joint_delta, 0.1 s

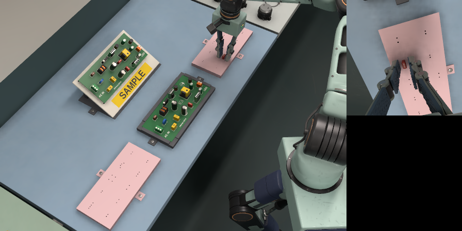R joints -67 -64 -107 93 -64 73 -85, 216 -502 38, 0 0 -100, 83 -55 0, 20. Torso joints 330. Base. Camera 432 569 1158, -2 -59 -81, -100 4 0

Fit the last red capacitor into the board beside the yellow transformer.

R500500500500500500500480 B500500500
